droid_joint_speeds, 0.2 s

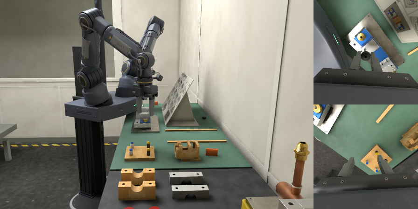R joints 10 27 1 95 -25 57 -73, 476 -313 161, 0 0 -100, 97 -22 0, 62. L joints -20 32 30 126 -40 49 154, 271 11 144, 0 0 -100, 96 -29 0, 24. Torso joints 582. Base. Camera 1016 -1212 449, -46 86 -24, 88 47 0

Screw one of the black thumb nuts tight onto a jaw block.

[0.00, 0.00, 0.00, 0.00, 0.00, 0.00, 0.00, 0.44, -0.02, 0.27, -0.06, 0.04, -0.31, -0.16, 0.35, 1.00, 0.000, 0.000, 0.000, 0.00]
